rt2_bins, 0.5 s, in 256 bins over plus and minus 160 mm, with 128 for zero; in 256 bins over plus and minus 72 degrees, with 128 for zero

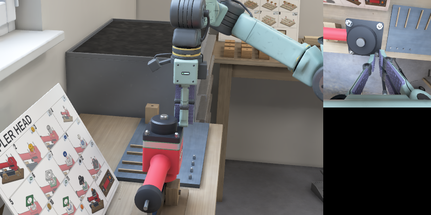R 657 132 200, 0 0 -100, -17 -99 0, 10. Base. Camera 843 1219 628, -11 -93 -34, -99 11 3

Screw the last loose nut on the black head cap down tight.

0 129 125 128 128 128 178 203 128 128 128
